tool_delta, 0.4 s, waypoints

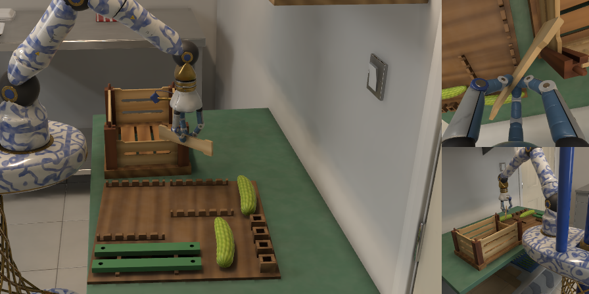R -81 788 1708, 1 100 0, 62 -1 79, 3, tips 0 -13 145, 5 6 143, -5 6 142. Base. Camera 956, 1 43 90, 100 -2 0

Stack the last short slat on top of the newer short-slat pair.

R589495450501502443511t500522486i479486483m521486483 B500500500
